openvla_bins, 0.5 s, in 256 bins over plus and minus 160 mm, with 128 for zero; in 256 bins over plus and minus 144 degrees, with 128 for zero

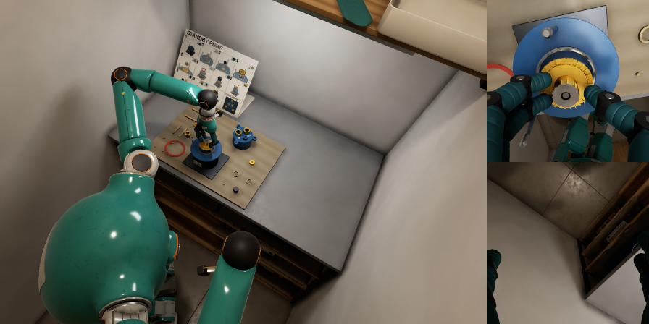R -28 298 752, -11 57 82, -16 -82 55, 126, tips 0 -75 146, 12 74 147, -12 74 147. L -152 -87 1250, -10 57 82, 71 62 -34, 30, tips 0 24 145, 12 -23 147, -12 -23 147. Base. Camera 1145, 11 -57 -82

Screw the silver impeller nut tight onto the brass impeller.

128 128 128 128 128 128 255 128 128 128 128 128 128 128 128 128 128 127 129 134 98 84 62 128 128 128 128 128 128 128 128 128 128 128 128
